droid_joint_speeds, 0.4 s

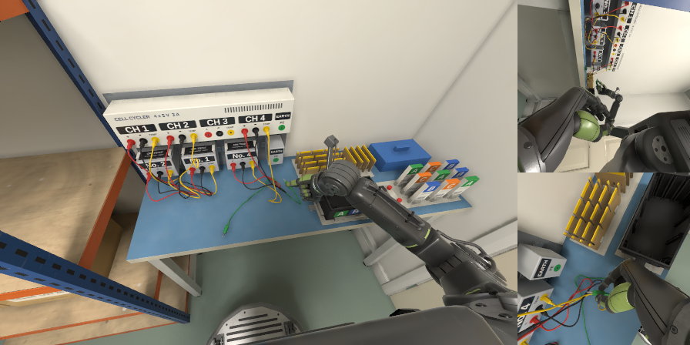R joints 22 43 -32 121 36 -83 144, 474 -178 98, 46 69 -56, 21 -70 -69, 0, tips 15 37 124, 17 57 126, 7 45 62, -10 43 56, -22 42 50. L joints -45 13 12 76 145 -105 -17, 70 212 48, -6 -75 66, -96 22 15, 10, tips 15 -34 125, 21 -59 126, 4 -59 126, -13 -60 122, -28 -62 109. Torso joints 444. Base. Head -9 49. Camera 97 -12 611, 65 -10 -75, -15 -99 0

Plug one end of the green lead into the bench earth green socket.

[0.20, -0.43, 0.05, -0.58, -0.15, 0.09, 0.42, 1.00, 0.000, 0.011, -0.005, 0.000, -0.010, -0.007, 0.000, 0.000, 0.000, 0.000, 0.000, 0.000, 0.000, 0.000, 0.000, 0.00, 0.00, 0.00, 0.01, 0.00, 0.00, 0.00, 0.90, 0.000, 0.000, 0.000, 0.000, 0.000, 0.000, 0.000, 0.000, 0.000, 0.000, 0.000, 0.000, 0.000, 0.000, 0.000, -0.001, 0.000, 0.000, 0.000, 0.00, 0.00]
